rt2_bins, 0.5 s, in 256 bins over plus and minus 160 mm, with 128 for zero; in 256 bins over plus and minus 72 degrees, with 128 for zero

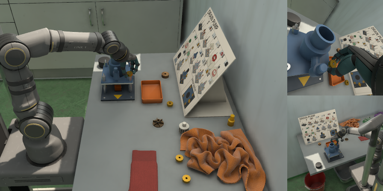R 372 250 106, -1 -1 -100, 66 75 -1, 24, tips 12 21 104, 18 57 105, 3 57 104. Base. Camera 410 -754 809, 1 77 -63, 100 -3 -1

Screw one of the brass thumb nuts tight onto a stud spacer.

0 128 127 128 129 128 165 234 129 132 128 128 127 128 128 126 128 128 128 128
